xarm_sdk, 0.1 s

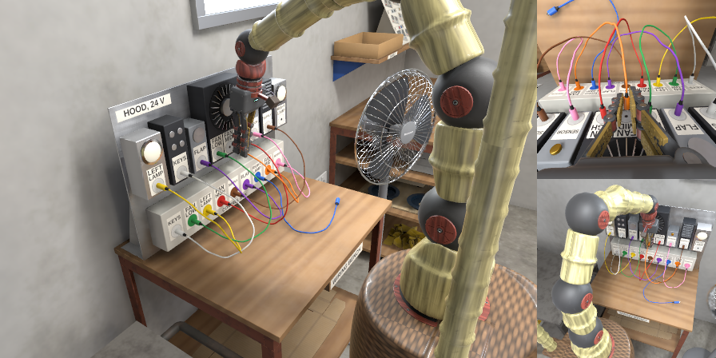R 611 -98 236, 19 0 -98, 0 100 0, 11. Camera -63 692 679, 53 -71 -47, -81 -58 -4
arm.set_servo_cartesian([611.0, -97.7, 236.2, 180.0, 11.2, 179.7])
arm.set_gripper_position(72)

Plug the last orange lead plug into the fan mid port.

arm.set_servo_cartesian([610.6, -98.8, 235.5, 180.0, 11.2, 179.7])
arm.set_gripper_position(3)
